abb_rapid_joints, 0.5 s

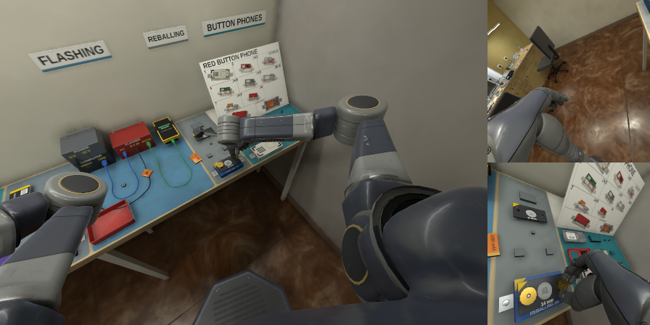R joints 30 84 -102 90 49 -81 95, 551 -141 59, -5 1 -100, 89 -46 -5, 16, tips 15 31 125, 24 62 126, 6 63 125, -10 40 66, -21 39 59. L joints 9 74 48 129 -106 -96 3, 114 465 252, 2 1 -100, 77 -64 1, 96, tips 15 12 123, 21 -106 124, 4 -106 125, -13 -107 122, -28 -104 102. Torso joints 556. Base. Head -19 52. Camera 105 -24 591, 59 -20 -79, -32 -95 0
T_ROB_R: MoveAbsJ [29.6,84.3,-101.5,90.4,49.5,-80.6,95.3], vmax, fine, tool0;
T_ROB_R: g_MoveTo 16.2;
T_ROB_R: Set_thumb [15.0,31.4,124.6];
T_ROB_R: Set_index [23.6,62.4,125.6];
T_ROB_R: Set_middle [6.3,62.9,125.2];
T_ROB_R: Set_ring [-9.7,39.9,65.6];
T_ROB_R: Set_little [-21.0,39.2,59.4];
T_ROB_L: MoveAbsJ [9.0,74.3,48.1,128.6,-105.8,-95.7,3.3], vmax, fine, tool0;
T_ROB_L: g_MoveTo 96.0;
T_ROB_L: Set_thumb [15.0,12.0,123.1];
T_ROB_L: Set_index [21.1,-105.7,124.2];
T_ROB_L: Set_middle [4.0,-106.2,125.3];
T_ROB_L: Set_ring [-12.5,-106.9,121.5];
T_ROB_L: Set_little [-28.1,-104.4,102.2];
Set_torso [556.4];
Set_base [0.0,0.0,0.0];
Set_head [-18.9,51.6];

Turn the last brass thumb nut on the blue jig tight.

T_ROB_R: MoveAbsJ [41.7,86.5,-103.3,91.0,64.6,-50.8,42.1], vmax, fine, tool0;
T_ROB_R: g_MoveTo 16.6;
T_ROB_R: Set_thumb [15.0,31.6,124.7];
T_ROB_R: Set_index [23.9,62.7,125.7];
T_ROB_R: Set_middle [6.3,63.0,125.2];
T_ROB_R: Set_ring [-9.7,39.7,65.6];
T_ROB_R: Set_little [-20.8,39.3,59.5];
T_ROB_L: MoveAbsJ [8.9,74.0,48.3,128.7,-105.6,-95.7,3.5], vmax, fine, tool0;
Set_base [0.1,0.0,0.0];
Set_head [-18.8,51.6];
